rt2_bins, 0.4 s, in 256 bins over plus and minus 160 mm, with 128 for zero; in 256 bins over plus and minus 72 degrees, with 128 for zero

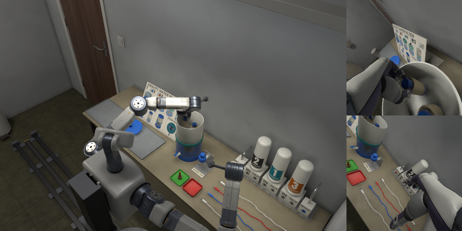R 420 -399 404, 0 0 -100, 92 39 0, 96, tips 15 -12 123, 21 106 124, 4 106 125, -13 107 122, -28 104 102. L 664 122 304, 0 0 -100, -16 -99 0, 15, tips 15 -25 124, 15 -66 125, 7 -44 75, -10 -40 66, -21 -39 59. Base. Camera -320 -764 1519, 52 53 -67, 71 -71 -1

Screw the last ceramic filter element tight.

0 128 128 128 128 128 128 0 128 128 128 128 128 128 128 128 128 128 128 128 128 128 128 128 128 126 128 128 119 255 129 119 126 129 137 125 128 128 124 128 128 124 128 128 126 128 128 128
